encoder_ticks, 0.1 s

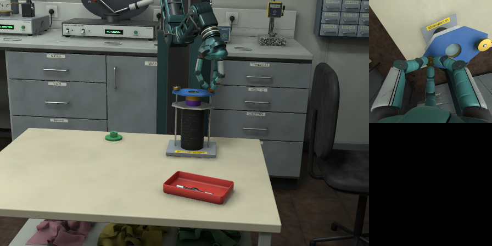R joints -47 29 92 11 -83 165, 410 380 241, 0 0 -100, -44 -90 0, 15, tips 0 -15 152, 13 8 152, -14 8 153. Torso joints 725. Base. Camera 1868 1031 602, -85 -44 -30, -46 89 3
1515,2374,3098,2169,1109,3930,15,0,-15,152,13,8,152,-14,8,153,725,0,0,2048

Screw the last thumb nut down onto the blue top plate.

1538,2387,3082,2275,1072,3783,35,0,-29,153,23,13,153,-23,13,152,725,0,0,2048
